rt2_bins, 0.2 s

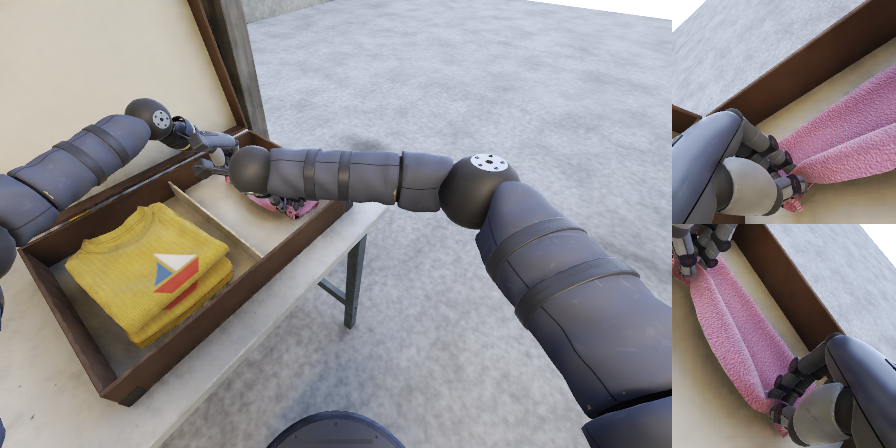R 578 118 38, 5 0 -100, 98 -17 5, 0, tips 14 41 124, 22 55 126, 6 56 127, -13 49 122, -27 51 109. L 691 258 39, 2 -6 -100, -82 57 -5, 0, tips 22 -40 125, 21 -58 127, 2 -51 124, -12 -47 122, -27 -49 109. Base. Head 0 49. Camera 128 0 488, 66 0 -75, 0 -100 0

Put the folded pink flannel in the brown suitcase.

0 130 127 122 129 129 128 255 128 128 128 128 128 128 128 128 128 128 128 128 128 128 128 130 127 122 129 129 128 255 128 128 128 128 128 128 128 128 128 128 128 128 128 128 128 128 128 128 128 128
